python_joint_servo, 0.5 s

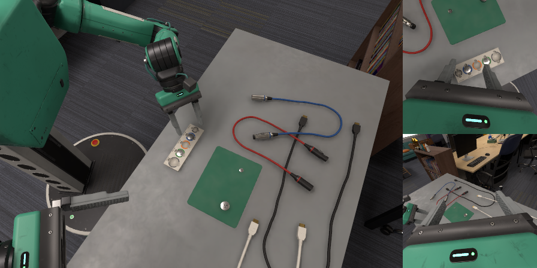R joints 24 72 18 134 -104 66 24, 502 -357 347, 89 34 -30, 37 -93 3, 110. L joints 54 20 -50 118 -125 94 17, 533 -21 80, 31 -46 -83, -83 -55 0, 59. Torso joints 560. Camera 613 -380 703, -6 47 -88, 100 8 -2
right.servo_j([0.426, 1.255, 0.309, 2.347, -1.813, 1.158, 0.416])
right.gripper.move(0.110)
left.servo_j([0.942, 0.349, -0.874, 2.056, -2.181, 1.632, 0.304])
left.gripper.move(0.059)
torso.move(0.560)

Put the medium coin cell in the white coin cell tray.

left.servo_j([1.020, 0.345, -0.819, 2.080, -2.087, 1.712, 0.342])
left.gripper.move(0.060)
